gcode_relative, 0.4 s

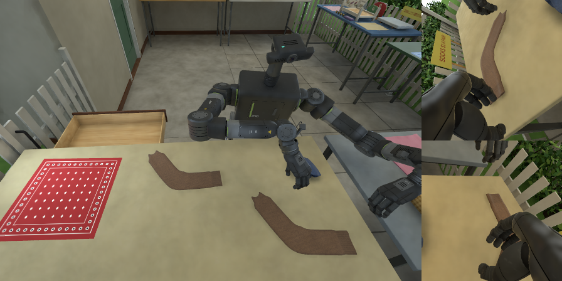R 475 93 236, -1 0 -100, 72 69 0, 36, tips 15 21 124, 21 72 126, 4 72 125, -13 73 122, -28 75 109. L 575 380 237, 30 5 -95, -17 99 0, 40, tips 15 -20 124, 21 -74 125, 4 -74 125, -12 -75 122, -28 -76 109. Base. Camera 940 -216 902, -69 -5 -72, -9 100 2

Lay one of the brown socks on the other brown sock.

T1 G91 G1 X-0.2 Y-0.7 Z0.2 A0.0 B0.0 C0.0 S36.0
T2 G91 G1 X-0.2 Y-0.6 Z0.4 A0.0 B0.0 C0.0 S39.8
M100 (base) 53.3 -56.2 -4.7
